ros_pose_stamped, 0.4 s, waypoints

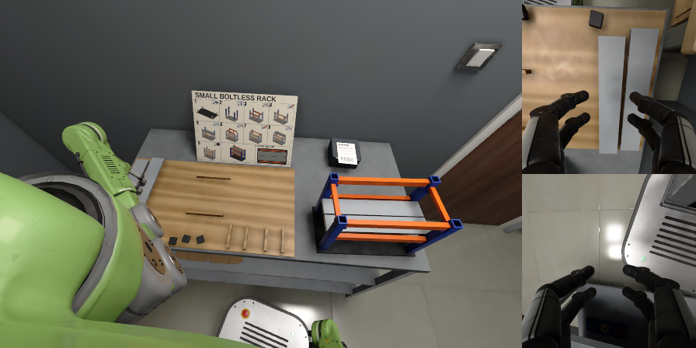R 158 -219 517, -1 -21 -98, -31 93 -19, 40, tips 18 -28 147, 18 28 147, -18 28 147, -18 -28 147. L 340 619 930, 0 -1 -100, -26 97 -1, 57, tips 19 37 146, 18 -37 146, -18 -36 146, -18 37 147. Base. Head 20 55. Camera 99 27 1625, 54 19 -82, 34 -94 0
right_pose: {position: {x: 0.1577, y: -0.2195, z: 0.5166}, orientation: {x: 0.157, y: -0.982, z: 0.102, w: 0.021}}
right_gripper: {position: 0.0397}
right_thumb: {thumb_x: 0.0184, thumb_y: -0.0279, thumb_z: 0.1467}
right_index: {index_x: 0.0184, index_y: 0.0278, index_z: 0.1469}
right_middle: {middle_x: -0.0184, middle_y: 0.0278, middle_z: 0.1469}
right_ring: {ring_x: -0.0184, ring_y: -0.0278, ring_z: 0.1469}
left_pose: {position: {x: 0.3397, y: 0.6191, z: 0.9299}, orientation: {x: 0.132, y: -0.991, z: 0.003, w: 0.001}}
left_gripper: {position: 0.0574}
left_thumb: {thumb_x: 0.0185, thumb_y: 0.0366, thumb_z: 0.1463}
left_index: {index_x: 0.0184, index_y: -0.0368, index_z: 0.1463}
left_middle: {middle_x: -0.0184, middle_y: -0.0365, middle_z: 0.1464}
left_ring: {ring_x: -0.0184, ring_y: 0.0370, ring_z: 0.1466}
base: {forward: 0.0000, left: 0.0000, turn_left: 0.000}
head: {pan: 0.348, tilt: 0.958}

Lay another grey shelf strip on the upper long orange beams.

right_pose: {position: {x: 0.1577, y: -0.2196, z: 0.5166}, orientation: {x: 0.157, y: -0.982, z: 0.102, w: 0.021}}
right_gripper: {position: 0.0404}
right_thumb: {thumb_x: 0.0184, thumb_y: -0.0282, thumb_z: 0.1472}
right_index: {index_x: 0.0184, index_y: 0.0281, index_z: 0.1470}
right_middle: {middle_x: -0.0184, middle_y: 0.0281, middle_z: 0.1470}
right_ring: {ring_x: -0.0184, ring_y: -0.0281, ring_z: 0.1470}
left_pose: {position: {x: 0.3858, y: 0.6274, z: 0.8622}, orientation: {x: 0.131, y: -0.991, z: 0.000, w: 0.001}}
left_gripper: {position: 0.0577}
left_thumb: {thumb_x: 0.0185, thumb_y: 0.0360, thumb_z: 0.1463}
left_index: {index_x: 0.0184, index_y: -0.0374, index_z: 0.1463}
left_middle: {middle_x: -0.0184, middle_y: -0.0364, middle_z: 0.1463}
left_ring: {ring_x: -0.0184, ring_y: 0.0373, ring_z: 0.1466}
